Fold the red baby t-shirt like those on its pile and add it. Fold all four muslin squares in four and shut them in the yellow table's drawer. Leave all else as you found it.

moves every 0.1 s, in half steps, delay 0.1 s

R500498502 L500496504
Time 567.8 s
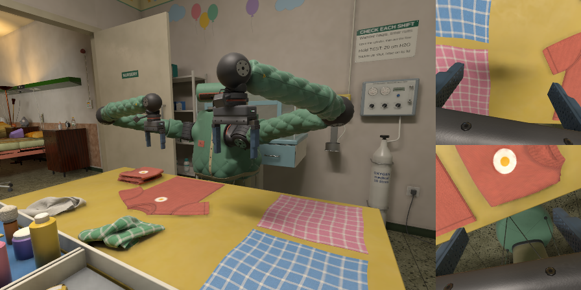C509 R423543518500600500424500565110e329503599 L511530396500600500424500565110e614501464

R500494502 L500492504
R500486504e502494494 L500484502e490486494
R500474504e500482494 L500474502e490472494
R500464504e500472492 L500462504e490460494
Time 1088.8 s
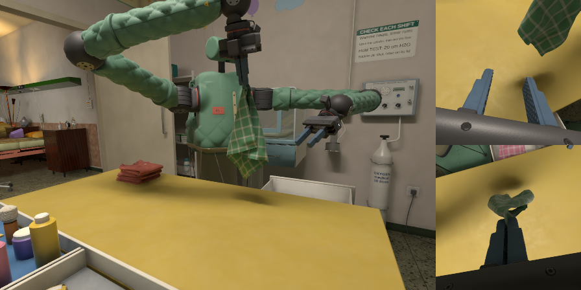C509 R520481420513596524587500451002e393448442 L569530430426554459452500587039e696489544

R498496502500468500500 L470524528488484518500
R496496502500470500500 L470518524488488516500
R496496502500474500500e522506490 L472516522490490514500
R498496502500482500500 L478510516492492510500
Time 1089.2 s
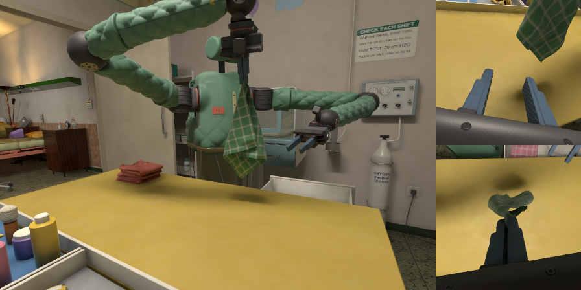C509 R520480420507596526596500472002e396449440 L564535435425540447442500582039e697493548

R498496502500488500500 L482506514494496506500e496528496
Le496514492
Le496502488
L494498502500498500500
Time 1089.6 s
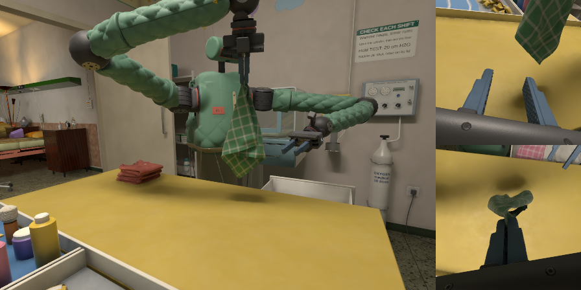C509 R521480420505596527598500482002e398449440 L561537437425534443440500580039e697499549

hold
L496498502500500500500
hold
hold
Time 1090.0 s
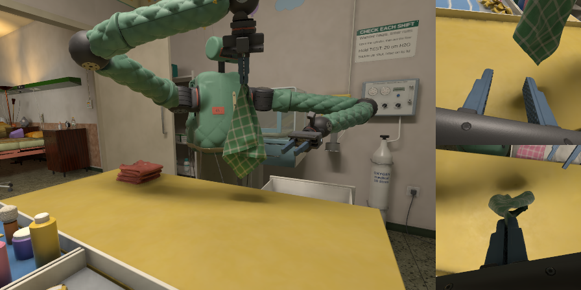C509 R520480420505596527598500481002e398449440 L561537437426534443439500579039e697500550

hold
hold
R494496502
hold
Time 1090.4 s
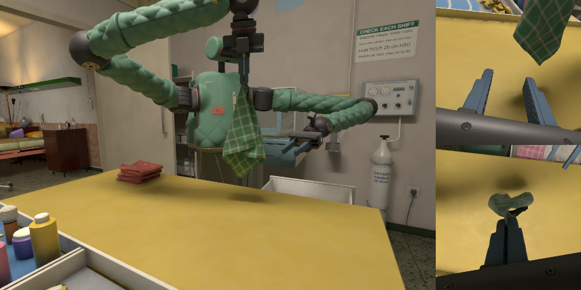C509 R520480420505596527598500481002e398449440 L561537437425534443439500579039e697500550

R494498502
R496498502
hold
hold
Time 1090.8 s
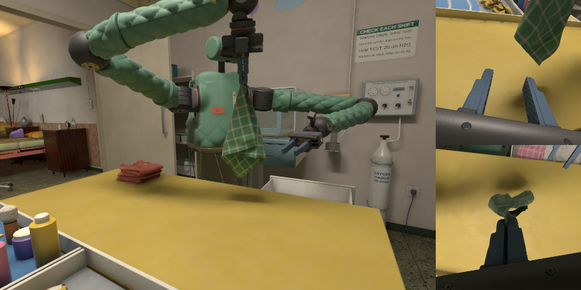C509 R520480420505596527598500481002e397449440 L561537437425534443439500579039e697500550

hold
hold
hold
hold
hold
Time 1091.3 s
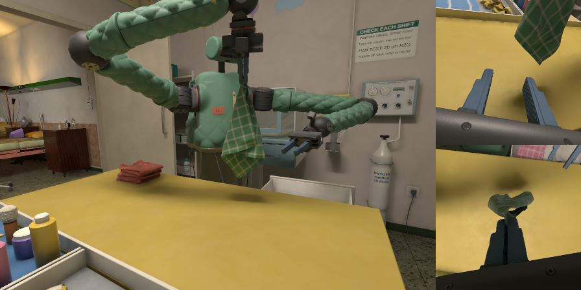C509 R520480420505596527598500481002e398449440 L561537437425534443439500579039e697500550

hold
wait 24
R496498502498498500500
R496498502494496500500
R498496502490492500500
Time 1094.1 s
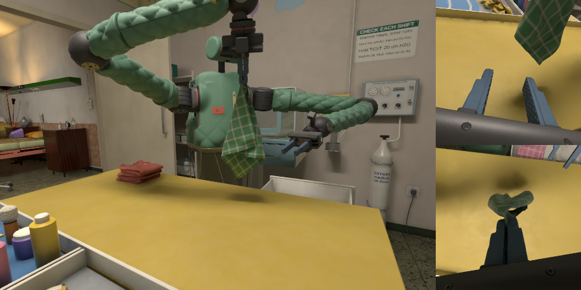C509 R520480420504596526598500482002e397449440 L561537437425534443439500579039e697500550

R498496504484488502500
R498496502480484502500
R498498502478482502500
R496498502476482500500
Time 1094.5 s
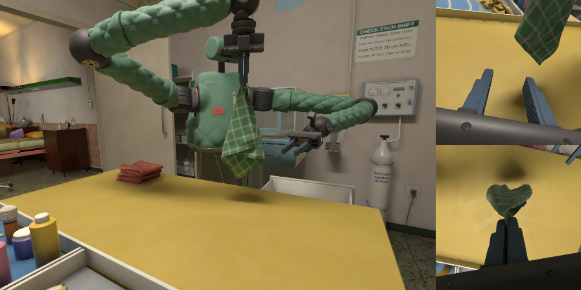C509 R520480420501599515600500492002e398447440 L561537437425534443439500579039e697500550

R496496502476482500500
R496496502476482500500e502490502
R498498502478482498500
R498498502478482498500
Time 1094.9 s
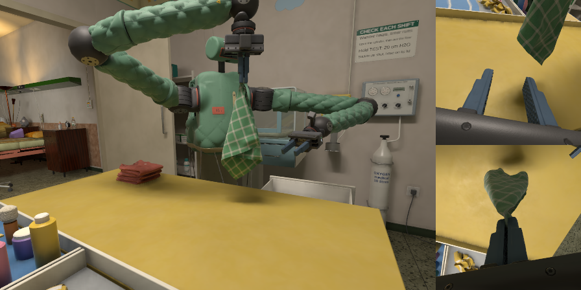C509 R520480420500600498600500505002e397445441 L561537437425534443439500579039e697500550

R498498502478482498500
R498496502478480496500
R496496502478480494500
R496496502478482494500
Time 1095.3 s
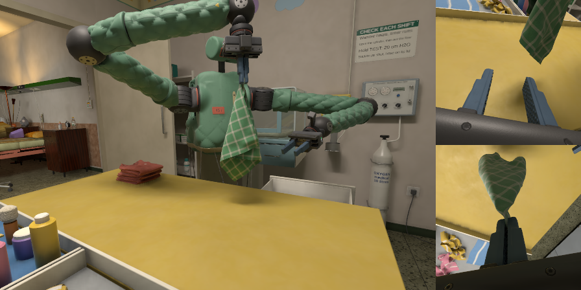C509 R520480420503598482598500518002e395444443 L561537437425534443439500579039e697500549

R496498502480480494500
R498498504480480494500e484508506
R498498502480480494500
R498496502480480492500
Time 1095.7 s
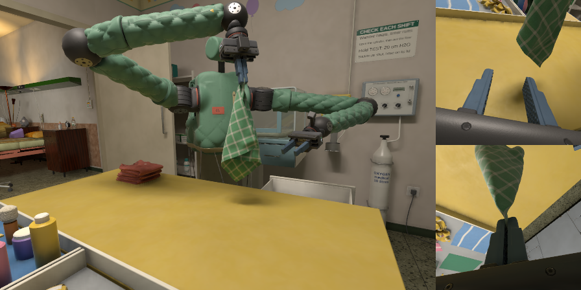C509 R520480420511594469595500532002e390445445 L561537437425534443439500579039e697500549

R498496502482480492500
R496498502482480490500
R496498502482480490500
R496498502482478488500
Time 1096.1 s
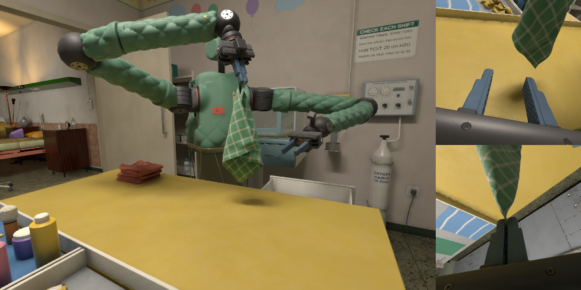C509 R520480420521588459589500546002e384448447 L561537437425534443439500579039e697500549

R498496502482480488500
R498498502482480488500
R498498502480482486500
R498498502482482486500
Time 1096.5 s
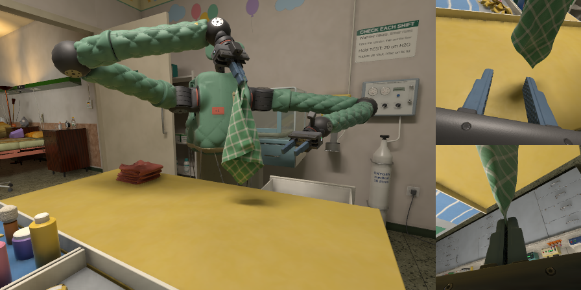C509 R520480420535580451581500558002e377453450 L561537437425534443439500579039e697500549

R496496502482482484500e466532516
R496498502482482484500
R496498502482484482500
R498498502482484482500
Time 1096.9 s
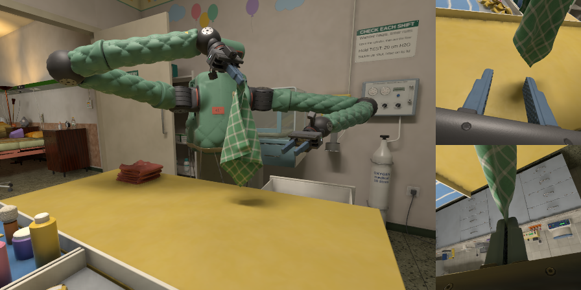C509 R520480420549569447573500568002e369459454 L561537437425534443439500579039e697500549

R498498502484484482500
R498498502484484482500
R498498502486486482500
R498496502488490486500
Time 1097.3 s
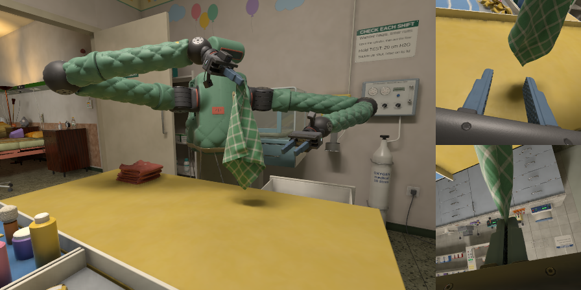C509 R520480420563555445565500576002e362467458 L561537437425534443439500579039e697500549

R498496502490492490500
R498498502494494492500
hold
hold
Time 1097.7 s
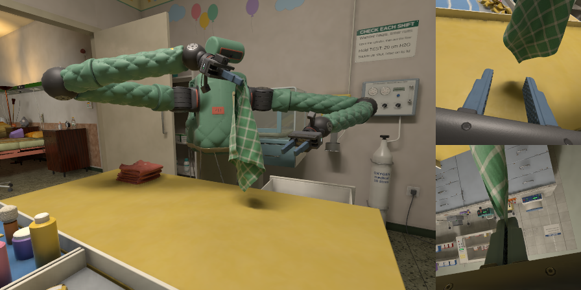C509 R520480420570547446561500579002e358471461 L561537437425534443439500579039e697500549

hold
hold
hold
R502498502
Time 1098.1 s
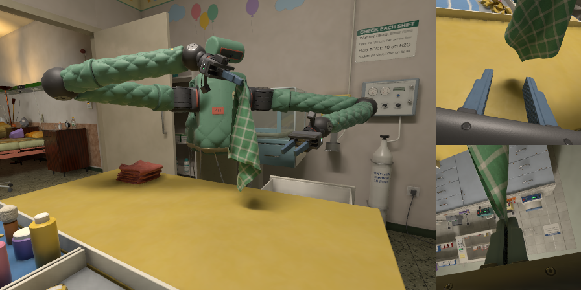C509 R520480420570547446561500579002e357472461 L561537437425534443439500579039e697500549

hold
hold
hold
hold
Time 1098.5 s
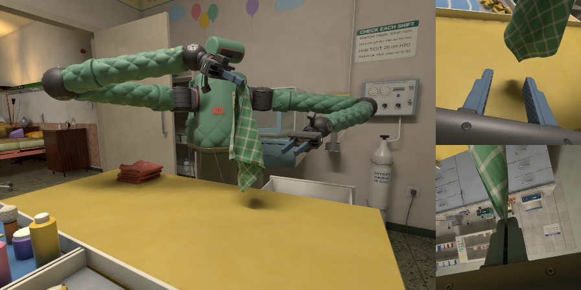C509 R520480420570547446561500579002e358472461 L561537437425534443439500579039e697500549

hold
hold
hold
hold
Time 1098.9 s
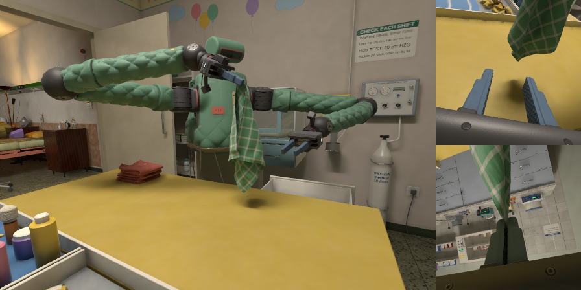C509 R520480420570547446561500579002e358472461 L561537437425534443439500579039e697500549

hold
hold
hold
hold
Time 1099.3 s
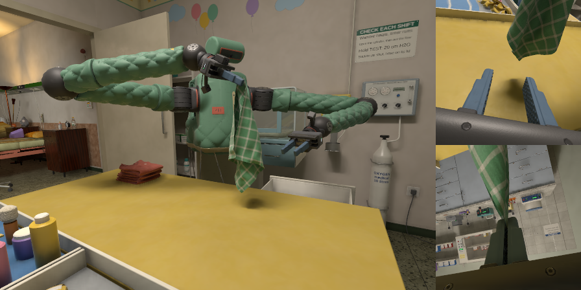C509 R520480420570547446561500579002e358472461 L561537437425534443439500579039e697500549

hold
hold
hold
hold
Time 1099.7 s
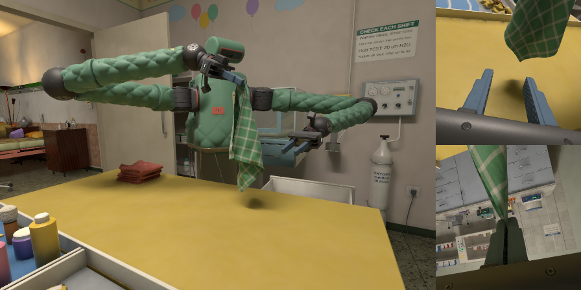C509 R520480420570547446561500579002e358472461 L561537437425534443439500579039e697500549

hold
hold
hold
hold
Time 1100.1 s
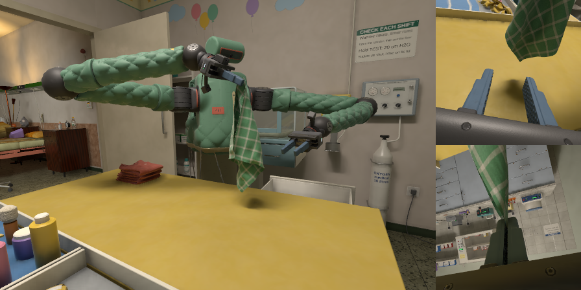C509 R520480420570547446561500579002e358472461 L561537437425534443439500579039e697500549

hold
hold
hold
hold
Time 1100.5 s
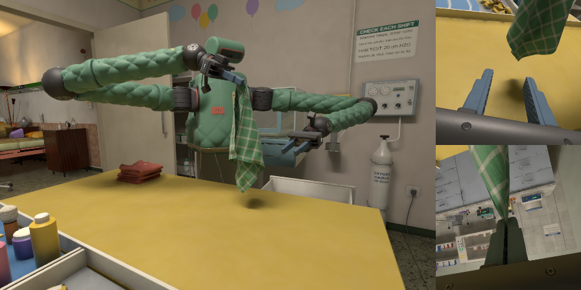C509 R520480420570547446561500579002e358472461 L561537437425534443439500579039e697500549

hold
hold
hold
hold
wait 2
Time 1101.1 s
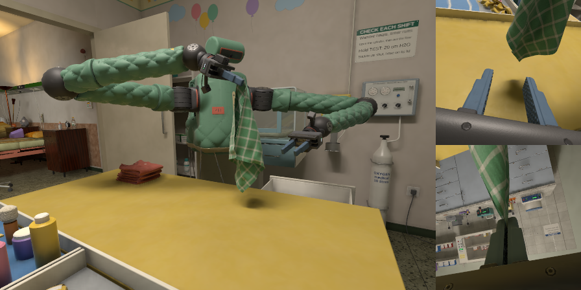C509 R520480420570547446561500579002e358472461 L561537437425534443439500579039e697500549

hold
hold
hold
hold
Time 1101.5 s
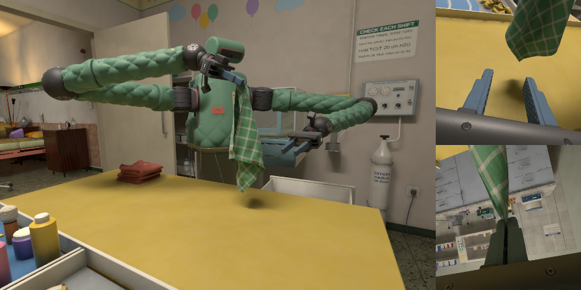C509 R520480420570547446561500579002e358472461 L561537437425534443439500579039e697500549

hold
L500498498500504500500
L502498490500510500500e496462472
L504496484500512500500e496474474
L504498482500512498500e492510478
